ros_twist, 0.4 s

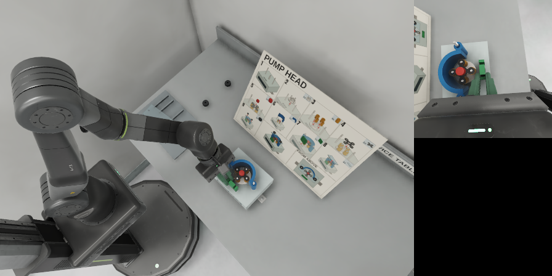R 443 -290 89, -1 -45 -89, -100 1 1, 11. Camera 347 -483 941, 16 37 -91, 72 -68 -15

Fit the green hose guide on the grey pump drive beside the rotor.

twist: {linear: {x: 0.000, y: 0.000, z: -0.008}, angular: {x: 0.00, y: 0.00, z: 0.00}}
gripper: {position: 0.026}
